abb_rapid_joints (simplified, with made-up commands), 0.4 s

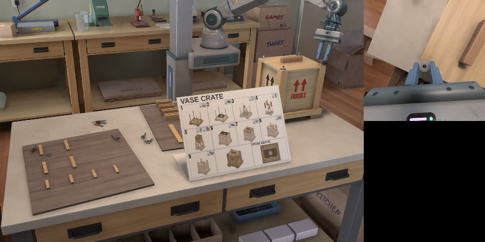R joints 43 56 -40 57 13 71 79, 323 -616 297, -29 -17 -94, -50 86 0, 23. Torso joints 606. Base. Camera -838 -1980 776, 30 85 -44, 94 -33 1
MoveAbsJ [43.1,56.5,-39.5,57.3,13.5,71.1,78.8], v10, fine, tool0;
g_MoveTo 23.3;
Set_torso [606.4];
Set_base [0.0,0.0,0.0];

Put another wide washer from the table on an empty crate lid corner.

MoveAbsJ [43.2,57.3,-39.3,57.9,13.7,69.7,78.9], v40, fine, tool0;
g_MoveTo 18.3;
